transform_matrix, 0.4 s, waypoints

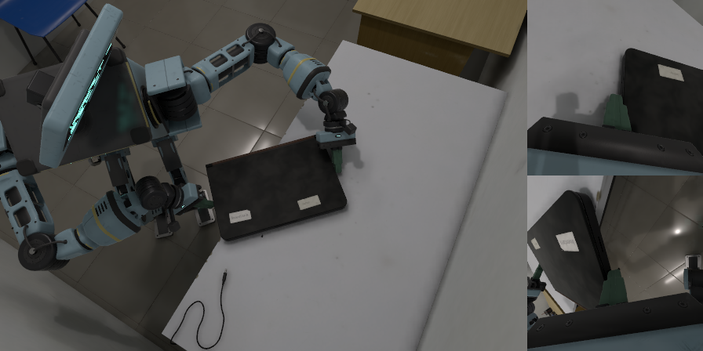R 342 247 765, 1 59 -81, -1 -81 -59, 0. L 349 663 768, 73 -14 -67, -9 -99 11, 0. Camera 827 386 1807, -45 4 -89, 27 96 -9
right matrix: 1.000 -0.014 0.015 0.342 -0.020 -0.808 0.588 0.247 0.004 -0.588 -0.808 0.765; gripper: 0.000
left matrix: 0.680 -0.093 0.728 0.349 0.020 -0.989 -0.145 0.663 0.733 0.113 -0.671 0.768; gripper: 0.000

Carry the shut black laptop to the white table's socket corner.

right matrix: 1.000 -0.014 0.015 0.343 -0.020 -0.809 0.588 0.257 0.004 -0.588 -0.809 0.765
left matrix: 0.681 -0.092 0.727 0.349 0.024 -0.989 -0.148 0.646 0.732 0.118 -0.671 0.768
